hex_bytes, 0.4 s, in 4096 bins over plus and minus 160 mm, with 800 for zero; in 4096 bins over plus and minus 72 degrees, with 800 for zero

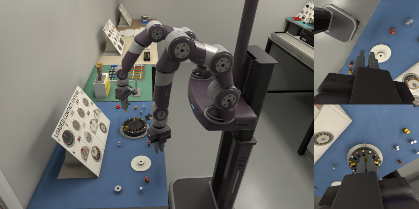R -187 748 1080, 0 100 0, 47 0 88, 7. L 9 756 745, -1 100 0, -92 0 -39, 14. Base. Camera 877, 0 56 83, 100 0 0

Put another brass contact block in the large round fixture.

3C15778297FD7FE439FFD800800800800800800D9B800800800
